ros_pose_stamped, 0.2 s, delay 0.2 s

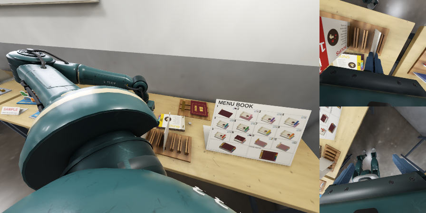R 375 -182 457, 0 0 -100, 0 -100 0, 110. L 206 452 179, 0 -1 -100, -69 72 -1, 2. Base. Head 59 40. Camera 73 73 602, 40 65 -64, 86 -52 0
right_pose: {position: {x: 0.3746, y: -0.1818, z: 0.4574}, orientation: {x: -1.000, y: 0.000, z: 0.000, w: 0.000}}
right_gripper: {position: 0.1100}
left_pose: {position: {x: 0.2056, y: 0.4520, z: 0.1787}, orientation: {x: 0.372, y: -0.928, z: 0.004, w: 0.002}}
left_gripper: {position: 0.0020}
base: {forward: 0.0000, left: 0.0000, turn_left: 0.000}
head: {pan: 1.026, tilt: 0.700}

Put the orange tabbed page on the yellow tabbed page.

right_pose: {position: {x: 0.3746, y: -0.1817, z: 0.4575}, orientation: {x: -1.000, y: 0.000, z: 0.000, w: 0.000}}
left_pose: {position: {x: 0.2196, y: 0.4654, z: 0.2220}, orientation: {x: 0.372, y: -0.928, z: 0.004, w: 0.001}}
left_gripper: {position: 0.0000}
base: {forward: -0.0002, left: 0.0001, turn_left: 0.000}
head: {pan: 1.024, tilt: 0.700}
